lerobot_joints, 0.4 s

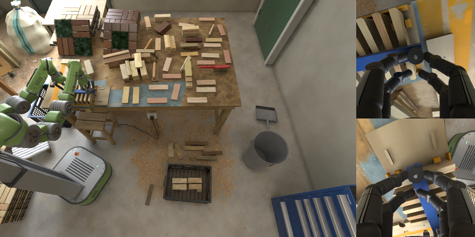R joints -25 29 36 37 134 128 -33, 588 34 855, 0 -1 -100, -98 -20 0, 23, tips 19 -19 146, 18 20 147, -18 9 143, -18 -8 143. L joints 0 -12 68 54 124 143 49, 507 200 855, 0 0 -100, -27 96 0, 24, tips 19 20 147, 18 -20 147, -18 -14 145, -18 13 144. Torso joints 674. Base. Camera 127 -971 2091, 40 20 -89, 47 -88 2
{"right_j1.pos": -24.7, "right_j2.pos": 29.5, "right_j3.pos": 35.9, "right_j4.pos": 37.1, "right_j5.pos": 133.6, "right_j6.pos": 128.5, "right_j7.pos": -33.2, "right_grip.pos": 18, "right_thumb_x.pos": 18.7, "right_thumb_y.pos": -19.1, "right_thumb_z.pos": 146.2, "right_index_x.pos": 18.4, "right_index_y.pos": 20.0, "right_index_z.pos": 146.8, "right_middle_x.pos": -18.4, "right_middle_y.pos": 8.6, "right_middle_z.pos": 142.9, "right_ring_x.pos": -18.4, "right_ring_y.pos": -8.4, "right_ring_z.pos": 142.7, "left_j1.pos": 0.4, "left_j2.pos": -11.8, "left_j3.pos": 68.3, "left_j4.pos": 54.2, "left_j5.pos": 124.0, "left_j6.pos": 142.8, "left_j7.pos": 49.0, "left_grip.pos": 19, "left_thumb_x.pos": 19.0, "left_thumb_y.pos": 19.7, "left_thumb_z.pos": 147.0, "left_index_x.pos": 18.4, "left_index_y.pos": -20.2, "left_index_z.pos": 147.0, "left_middle_x.pos": -18.4, "left_middle_y.pos": -13.6, "left_middle_z.pos": 145.3, "left_ring_x.pos": -18.4, "left_ring_y.pos": 13.3, "left_ring_z.pos": 144.5, "t1.pos": 674.4, "forward.pos": 0.0, "left.pos": 0.0, "turn_left.pos": 0.0}

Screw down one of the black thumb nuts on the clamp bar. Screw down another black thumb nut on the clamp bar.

{"right_j1.pos": -23.3, "right_j2.pos": 35.8, "right_j3.pos": 24.6, "right_j4.pos": 42.9, "right_j5.pos": 133.5, "right_j6.pos": 129.3, "right_j7.pos": 22.1, "right_grip.pos": 7, "right_thumb_x.pos": 18.6, "right_thumb_y.pos": -15.7, "right_thumb_z.pos": 145.4, "right_index_x.pos": 18.4, "right_index_y.pos": 12.5, "right_index_z.pos": 144.3, "right_middle_x.pos": -18.4, "right_middle_y.pos": 14.4, "right_middle_z.pos": 145.2, "right_ring_x.pos": -18.4, "right_ring_y.pos": -13.8, "right_ring_z.pos": 145.0, "left_j1.pos": -1.8, "left_j2.pos": -15.8, "left_j3.pos": 76.7, "left_j4.pos": 46.6, "left_j5.pos": 128.7, "left_j6.pos": 136.7, "left_j7.pos": -1.0, "left_grip.pos": 7, "left_thumb_x.pos": 18.8, "left_thumb_y.pos": 14.9, "left_thumb_z.pos": 145.5, "left_index_x.pos": 18.4, "left_index_y.pos": -15.2, "left_index_z.pos": 145.9, "left_middle_x.pos": -18.4, "left_middle_y.pos": -15.7, "left_middle_z.pos": 145.3, "left_ring_x.pos": -18.4, "left_ring_y.pos": 15.4, "left_ring_z.pos": 145.7, "t1.pos": 674.4, "forward.pos": 0.0, "left.pos": 0.0, "turn_left.pos": 0.0}
